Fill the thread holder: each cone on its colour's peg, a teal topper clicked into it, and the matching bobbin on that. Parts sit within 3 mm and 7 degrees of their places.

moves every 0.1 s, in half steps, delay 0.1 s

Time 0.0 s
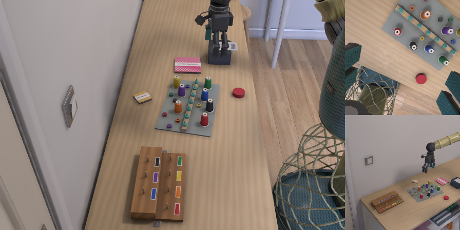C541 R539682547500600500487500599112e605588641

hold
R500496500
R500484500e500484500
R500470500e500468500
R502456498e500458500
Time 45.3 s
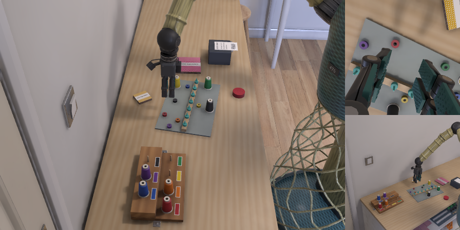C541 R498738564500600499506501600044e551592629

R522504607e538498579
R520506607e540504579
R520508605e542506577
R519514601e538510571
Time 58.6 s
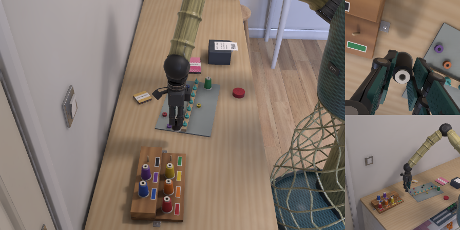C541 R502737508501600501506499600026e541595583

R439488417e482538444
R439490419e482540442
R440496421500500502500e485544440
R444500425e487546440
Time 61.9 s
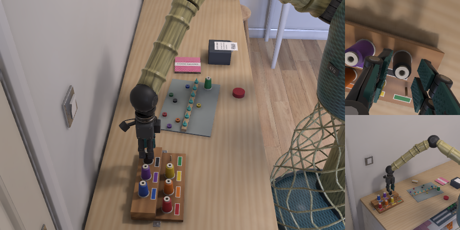C541 R479741479501600500506499600040e535614561

R540464579e517438568
R546484590500500500504e516448574
R548498592e516456574
R548506594e516462570
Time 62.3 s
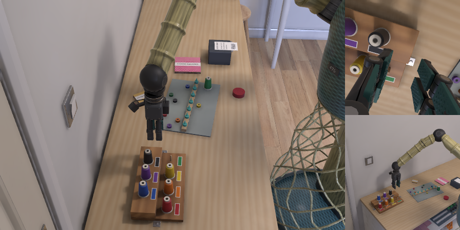C541 R489733497500600500506500600044e539599579

R550508594e517466566
R550508594e517470566
R548508594e519472565
R548510594e521474563
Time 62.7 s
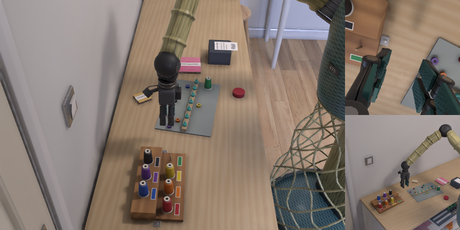C541 R499735517500600500506500600044e543592594

R548510592e522476559
R548508592e523476561
R548508592e525478563
R550508594e527480561
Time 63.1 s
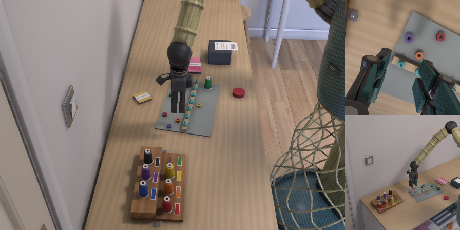C541 R509737538500600500506500600044e548586608

R550508594e530480560
R548508592e530482558
R548510592e530484556
R548510592e532484556
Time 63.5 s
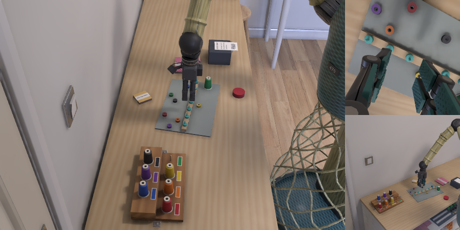C541 R520739558500600500506500600044e555582621

R548508592e534484556
R548508592502500500500e534486554
R546510592e536488554
R546512592e536490552
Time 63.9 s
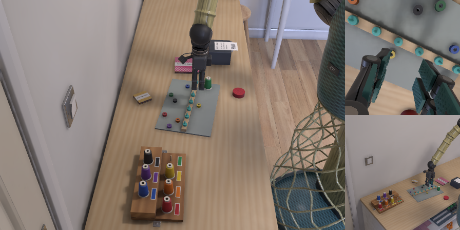C541 R531741578500600500506500600044e563579633

R546514590e533492548
R543516583e528494539
R533520562e515500524
R523522543e503504510
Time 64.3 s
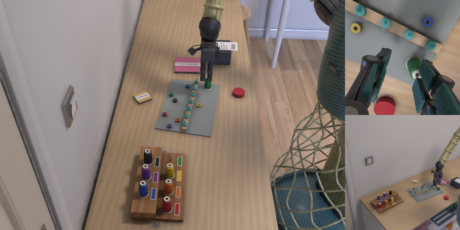C541 R540744597500600500506500600044e569579643

R510514521e496502500
Re496500496
hold
hold
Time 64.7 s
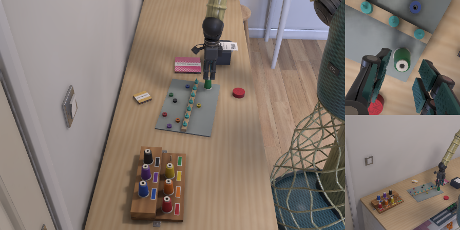C541 R542747601500600500506500600044e569579643

R498512498
R498528498
R498532500
R500528500
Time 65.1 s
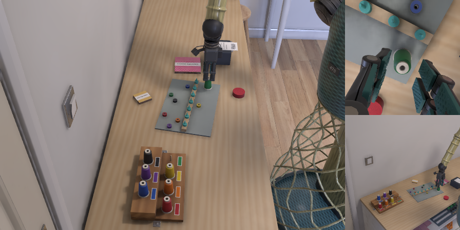C541 R542750601500600501506499600044e566581641

R502520500
R502512498
R500504498e497506506
Re501504508
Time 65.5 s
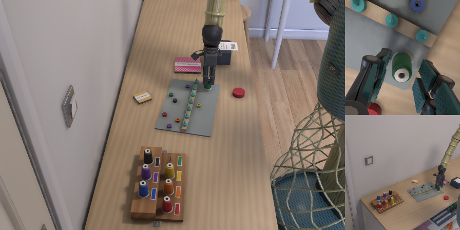C541 R542754601500600501506499600044e562584638

hold
R500500500500500500478
hold
hold
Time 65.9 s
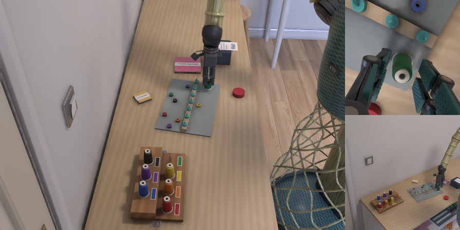C541 R542755601500600500506500600038e562584639

R502500500
hold
hold
R500474498
R499450492
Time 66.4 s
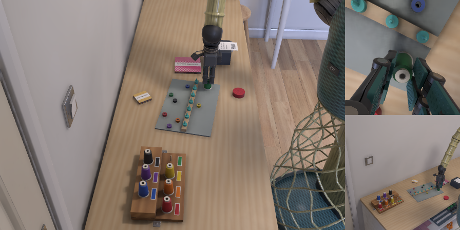C541 R542754601500600500506500600026e563583639

R488444460e528470501
R474454425e502484480
R464470405500500500500e481494456
R461482397e468502444
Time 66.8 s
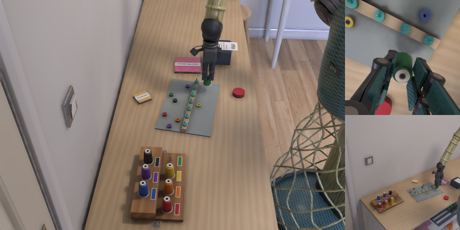C541 R538743590500600501506499600026e565578635

R463488395e463508437
R461490395e463510437
R462492393e465514436
R462494393e467516436
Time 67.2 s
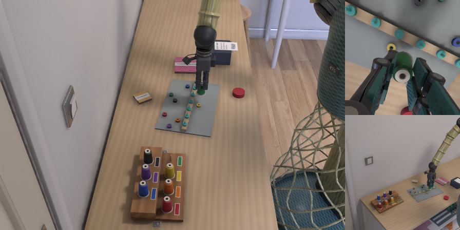C541 R530741568500600501506499600026e557580620

R461492395e467516436
R461492395e469518436
R461492395e471520436
R461494397e473522437
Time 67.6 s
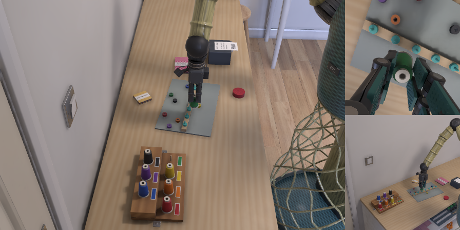C541 R523740548500600501506499600026e552582609

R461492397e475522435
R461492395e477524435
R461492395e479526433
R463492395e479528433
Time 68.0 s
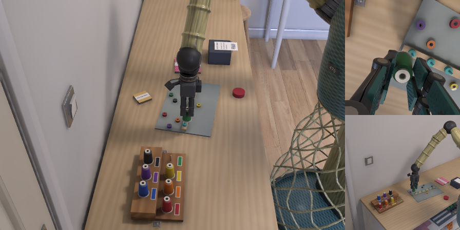C541 R513738522500600501506499600026e545589591

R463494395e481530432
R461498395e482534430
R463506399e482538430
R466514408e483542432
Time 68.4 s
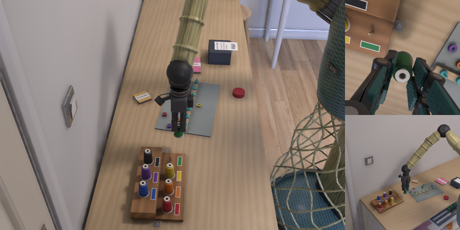C541 R505738500500600501506499600025e540596576

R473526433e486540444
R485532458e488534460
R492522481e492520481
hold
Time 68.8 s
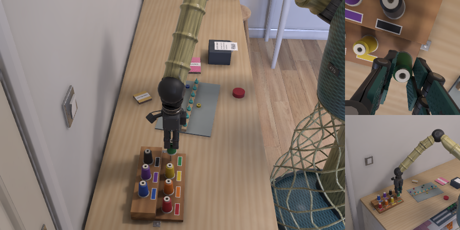C541 R500743486500600500506500600025e538604567

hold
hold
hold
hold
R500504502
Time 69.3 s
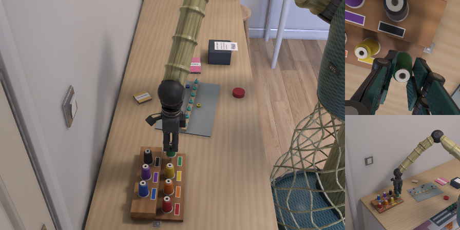C541 R500743486500600500506500600025e538604567

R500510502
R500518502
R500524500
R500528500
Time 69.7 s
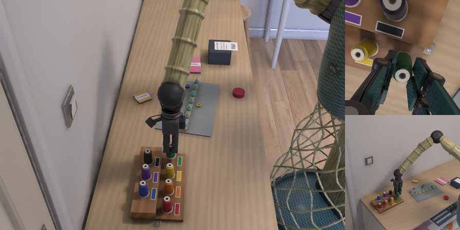C541 R500747487500600500506500600025e537606566

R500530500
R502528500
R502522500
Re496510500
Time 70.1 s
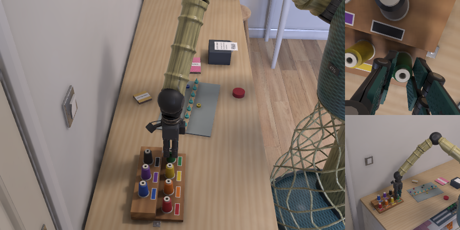C541 R500753487500600500506500600026e536609564

R500502500
hold
hold
R500502500500500500515
hold
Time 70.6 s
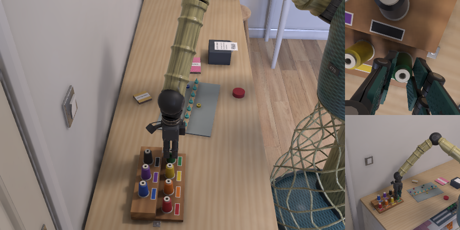C541 R500753487500600500506500600025e536609564

hold
hold
hold
hold
hold
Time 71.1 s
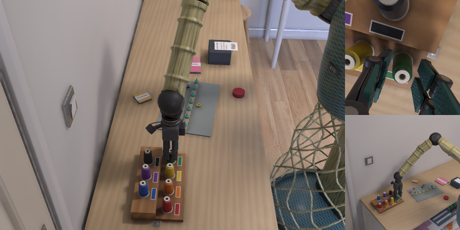C541 R500753487500600500506500600040e536610564

hold
R502476500
R503454506502500500490
R512450538
R522468573500500500500e511458566
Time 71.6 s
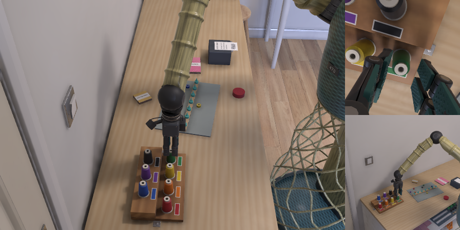C541 R500747488500600501506499600034e537606565

R527486598e509464580
R531502604e510468574
R531510602e511474566
R531512600e511478564
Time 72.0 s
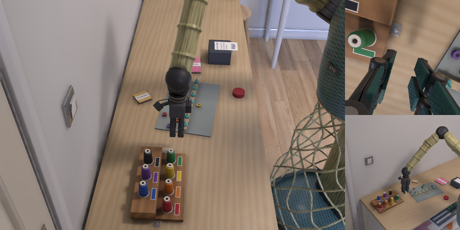C541 R507745511499600500506500600030e540596583

R529516598e511482560
R528520594e508488551
R522524571
R515524546
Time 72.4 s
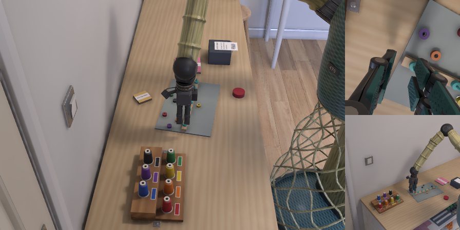C541 R513749531500600500506500600030e542593594

R507516523
R503506506
hold
hold
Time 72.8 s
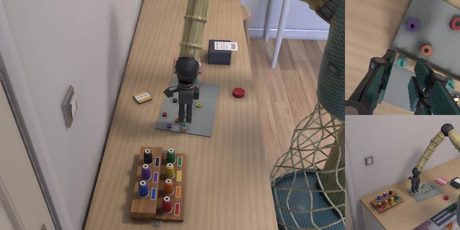C541 R514752534500600500506500600030e542593595

R498514498
R498528498
R500532498
R500528498
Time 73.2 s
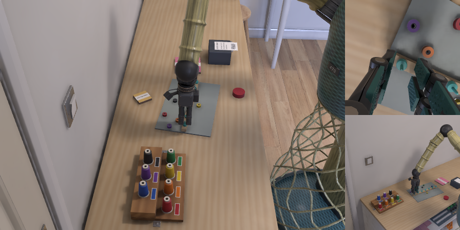C541 R514756533500600500506500600030e540596592

R502520498
R500514500e494514503
Re495510508
R500502500
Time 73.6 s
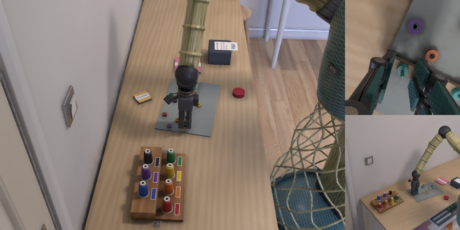C541 R514760533500600501506500600030e539598591

hold
R502500498500500500470
hold
hold
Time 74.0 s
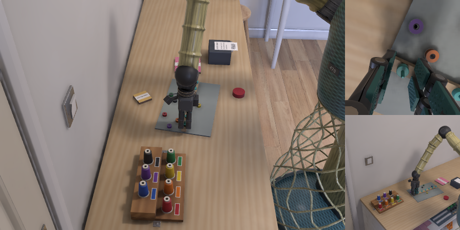C541 R514760533500600500506500600017e539599591

hold
hold
hold
R500474500
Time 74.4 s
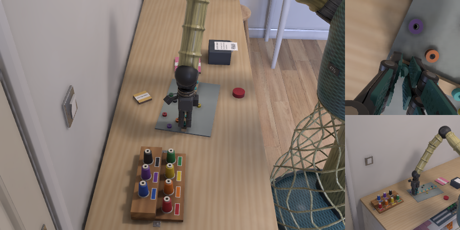C541 R514760533500600500506500600013e539599591

R500448498
R500428482
R496424461e521468512
R488440430
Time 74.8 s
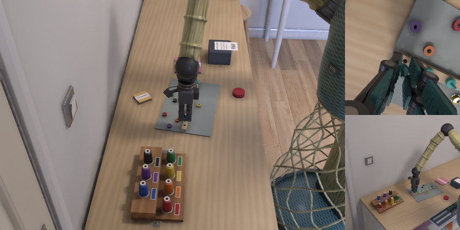C541 R513746529500600500506500600013e543591594

R482464409
R484482396e489514436
R484488394e487522436
R483494396
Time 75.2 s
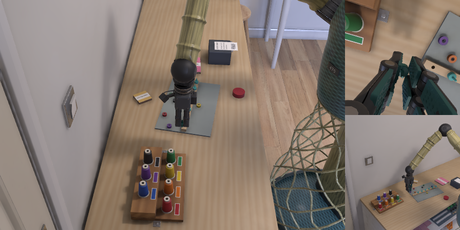C541 R510741508500600501506499600013e542593582

R482496395
R482496393e492530429
R482496393e492534431
R483498396e494534429
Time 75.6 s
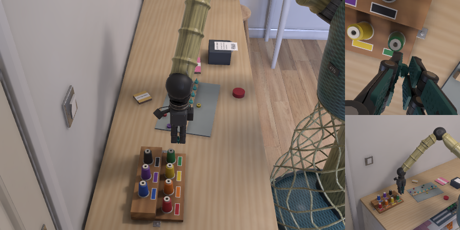C541 R506740488500600501506499600013e541597570

R481496395e498534427
R481496395e500538428
R483496396e502540426
R483496396e504542424
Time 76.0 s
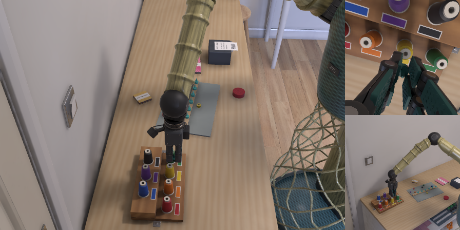C541 R502739466500600501506499600013e540606555

R483500396e506548424
R483502398
R482506405
R486512426
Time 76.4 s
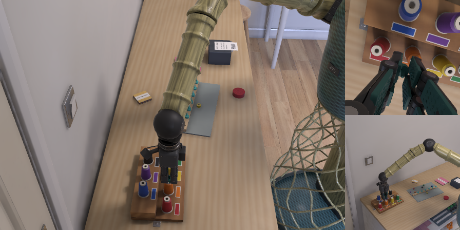C541 R498739443501600501506499600013e541616538

R492518449
R495512475
hold
hold
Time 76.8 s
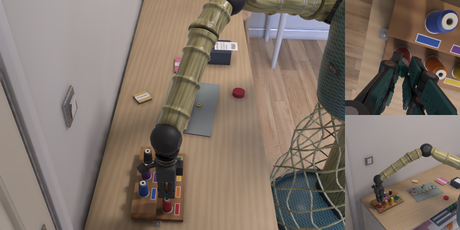C541 R497742434500600500506500600012e543624528

hold
R502506500
R502514500
R502518500
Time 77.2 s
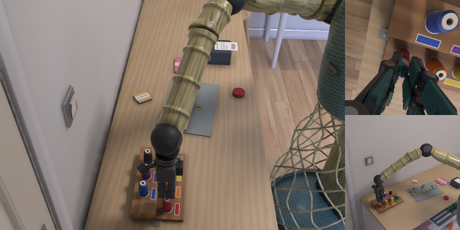C541 R497743434500600500506500600012e543624528

R502518500e494516501
R502520500
R500524500
R500526500
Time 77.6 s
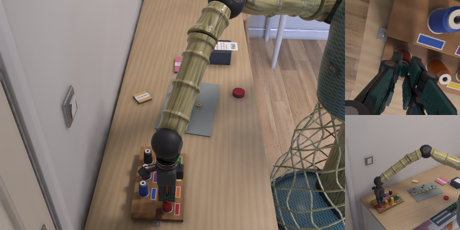C541 R497748434500600500506500600012e542628527

R500528500
R500530500
hold
R500518500
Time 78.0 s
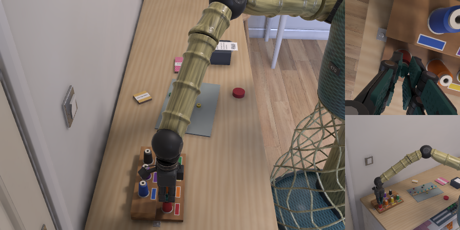C541 R497748434500600500506500600012e542628527

R500508500
R500498500
R500492500
hold
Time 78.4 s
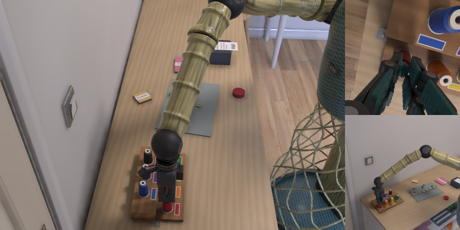C541 R497747434500600500506500600012e542627527

R500494500
hold
hold
hold
R502504500
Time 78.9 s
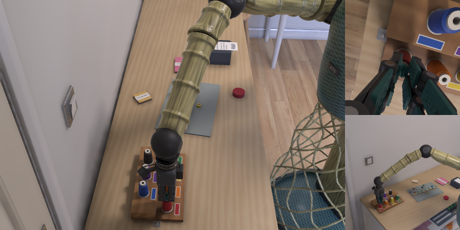C541 R497747434500600500506500600012e543627527

R502508500500500500514
hold
hold
R500500500
